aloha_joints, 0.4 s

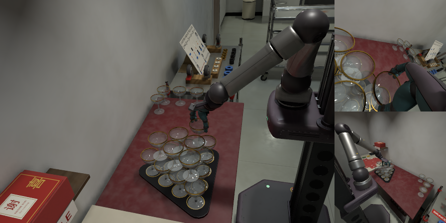R joints -84 36 -55 115 -14 38 93, 434 168 236, 0 -1 -100, 70 -72 0, 75, tips 15 4 125, 24 95 126, 6 93 125, -10 42 56, -22 42 51. Torso joints 710. Base. Camera 242 1113 960, 28 -78 -56, -96 -27 -9
[-1.473, 0.622, -0.956, 2.009, -0.239, 0.666, 1.619, 0.78, 0.015, 0.004, 0.125, 0.024, 0.095, 0.126, 0.006, 0.093, 0.125, -0.010, 0.042, 0.056, -0.022, 0.042, 0.051, 0.710, 0.000, 0.000, 0.000]

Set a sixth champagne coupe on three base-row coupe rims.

[-1.451, 0.682, -0.916, 1.987, -0.219, 0.660, 1.623, 0.63, 0.014, 0.018, 0.125, 0.023, 0.091, 0.126, 0.006, 0.083, 0.124, -0.011, 0.042, 0.056, -0.022, 0.042, 0.051, 0.710, 0.000, 0.000, 0.000]
